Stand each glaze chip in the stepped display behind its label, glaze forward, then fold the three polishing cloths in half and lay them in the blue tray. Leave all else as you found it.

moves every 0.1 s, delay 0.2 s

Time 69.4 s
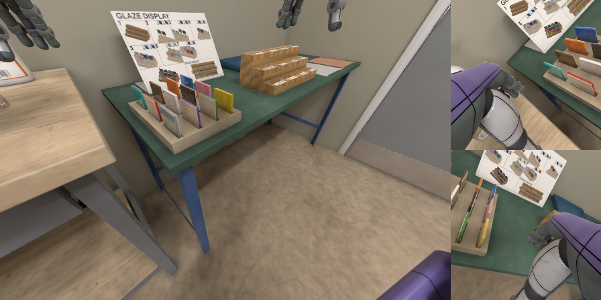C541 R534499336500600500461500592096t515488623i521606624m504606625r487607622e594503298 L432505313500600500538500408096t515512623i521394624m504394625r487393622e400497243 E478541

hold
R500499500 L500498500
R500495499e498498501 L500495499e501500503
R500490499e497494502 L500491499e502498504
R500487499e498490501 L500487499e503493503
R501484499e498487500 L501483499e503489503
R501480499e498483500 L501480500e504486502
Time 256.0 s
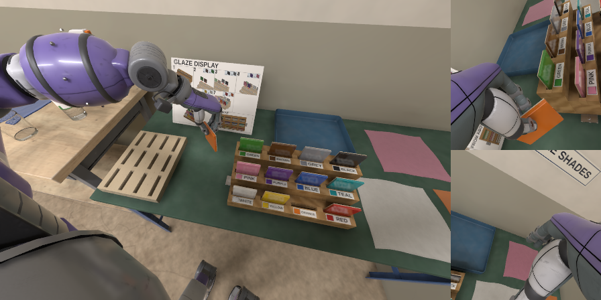C552 R614499294500600500546500589096t515488623i521606624m504606625r487607622e614506223 L490580333499600499409499458002t516462625i521444625m504446625r488447622e395529301 E528552

L543494478500488499500
L543495477499488499500
L542496477499488500500t500479492
L543499476500488500500
L541501476500489499500e563505520
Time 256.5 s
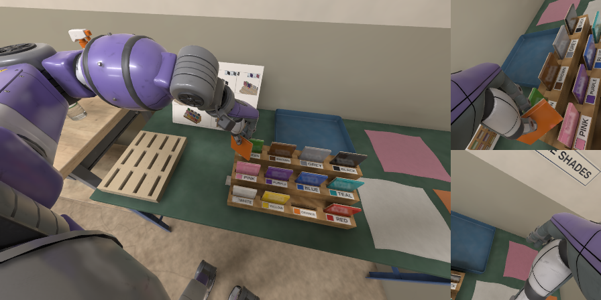C552 R614499294500600500546500589096t515488623i521606624m504606625r487607622e614506223 L514577320500600499421500439002t516462625i521444625m504446625r487448621e416532318 E528552

L541502474500490499500e565504514
L540502474500490499500e567505507
L541505474500489499500e567506501
L541507474500489499500e566508495
L539510474500490499500e561509489
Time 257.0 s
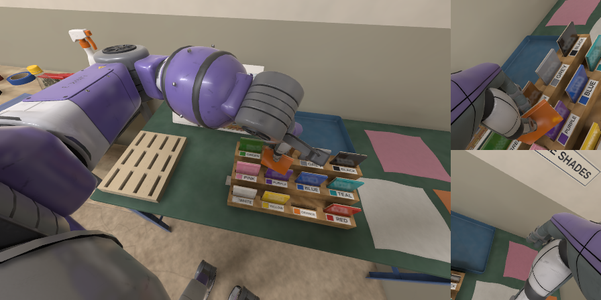C552 R614499294500600500546500589096t515488623i521606624m504606625r487607622e614506223 L537578307502600499435500424002t516463625i521444625m504446625r487448621e452535329 E528552

L538514474500490499500e558509484
L538515475501489499500e556499481
L535519477501489500500e550500478
L524527486501489500500e534511481
L512534494501490500500e520519485
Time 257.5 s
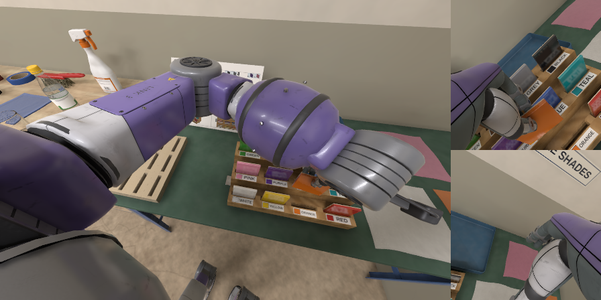C552 R614499294500600500546500589096t515488623i521606624m504606625r487607622e614506223 L558585293503600500453502412002t516463625i521444625m504446625r487448621e486539322 E528552

L505533500501492501500e510519489
L503529501500493501500t499479492e507516490
L502522500500496500500
L501517500
L500508500
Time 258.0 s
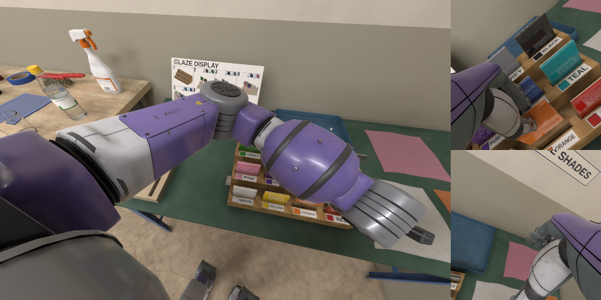C552 R614499294500600500546500589096t515488623i521606624m504606625r487607622e614506223 L564602291500600502468502405002t516463625i521444625m504446625r487448621e498547314 E528552

hold
L499500500500499500500
hold
hold
hold
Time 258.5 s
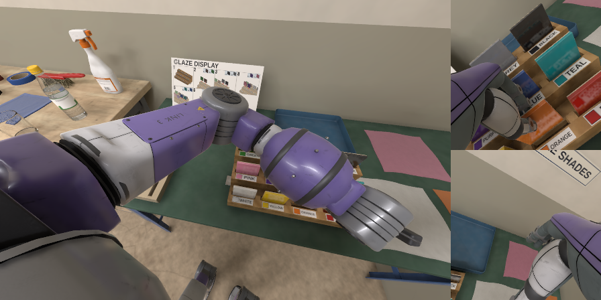C552 R614499294500600500546500589096t515488623i521606624m504606625r487607622e614506223 L564605291501600502469502405002t516463625i521444625m504446625r487448622e498549313 E528552

L501501500499500500500
L501502499
L501503499499501501500
L501504499498501501500
L500504500
L500505500
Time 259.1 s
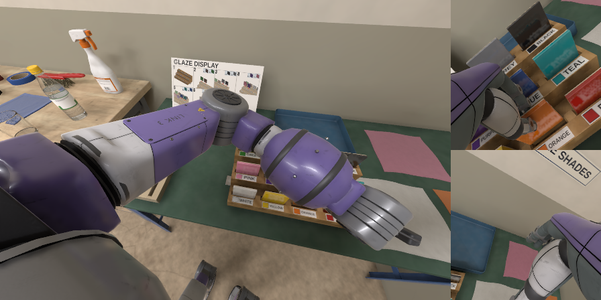C552 R614499294500600500546500589096t515488623i521606624m504606625r487607622e614506223 L565606290500600501469500405002t516463625i521444625m504446625r487448622e498550313 E528552

L500505500
L500505500
L500505500
L500505500
L500505500
